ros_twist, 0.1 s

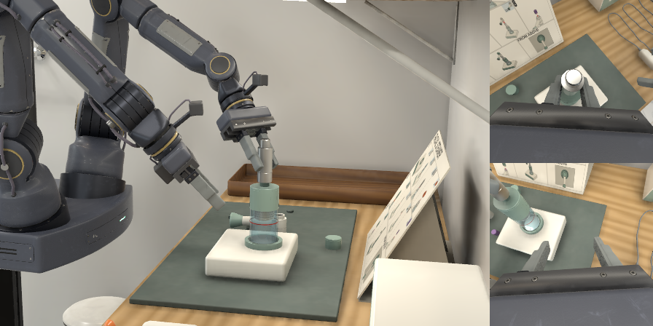R 493 -235 998, 60 29 -74, 43 -90 0, 74. L 547 -62 1029, 52 -39 -76, -59 -80 0, 29. Base. Camera 896 -1514 1343, -25 94 -21, 96 26 1

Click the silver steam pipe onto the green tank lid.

right_twist: {linear: {x: 0.000, y: 0.000, z: 0.000}, angular: {x: 0.00, y: 0.00, z: 0.00}}
right_gripper: {position: 0.074}
left_twist: {linear: {x: 0.001, y: 0.001, z: -0.031}, angular: {x: 0.00, y: 0.00, z: 0.00}}
left_gripper: {position: 0.020}
cmd_vel: {linear: {x: 0.000, y: 0.000}, angular: {z: 0.00}}
